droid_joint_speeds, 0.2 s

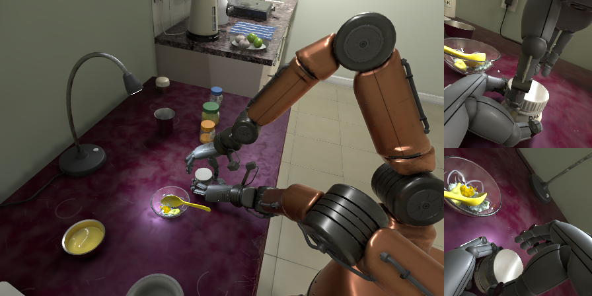R joints 10 22 -23 120 -11 -7 -6, 455 -386 63, 1 0 -100, 95 -30 0, 66, tips 12 0 104, 18 78 105, 4 79 105, -11 79 102. L joints -46 88 13 76 33 -55 35, 442 -398 19, 32 -86 -39, -94 -35 1, 47, tips 17 -18 104, 20 -77 107, 5 -78 105, -9 -36 47. Torso joints 8. Camera 480 164 634, -10 -76 -65, -99 7 8

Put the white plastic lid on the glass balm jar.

[1.50, -0.07, 1.58, -0.14, -0.97, 0.29, -0.05, 0.18, 0.000, 0.000, 0.000, 0.000, 0.000, 0.000, 0.000, 0.000, 0.000, 0.000, 0.000, 0.000, 0.01, -0.01, 0.00, 0.02, -0.01, 0.00, 0.01, 0.59, 0.000, 0.000, 0.000, 0.000, 0.000, 0.000, 0.000, 0.000, 0.000, 0.000, 0.000, 0.000, 0.000]
